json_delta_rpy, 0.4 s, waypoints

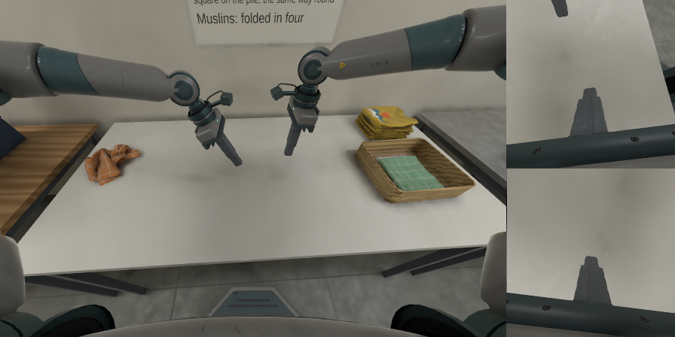R 564 -120 171, -7 10 -99, 100 5 -7, 0. L 527 52 161, -8 -44 -89, -99 -2 10, 0. Base. Head 0 49. Camera 134 0 576, 66 0 -75, 0 -100 0

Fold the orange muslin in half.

{"right": {"position": {"x": 2.0, "y": 4.0, "z": 8.0}, "rotation": {"roll": 5.3, "pitch": -0.4, "yaw": -0.6}, "grip": 0.12}, "left": {"position": {"x": 0.0, "y": 50.0, "z": 10.0}, "rotation": {"roll": 0.7, "pitch": -0.1, "yaw": -0.1}, "grip": 0.12}, "base": {"forward": 0.0, "left": 0.5, "turn_left": 0.0}, "head": {"pan": 0.0, "tilt": -0.2}}
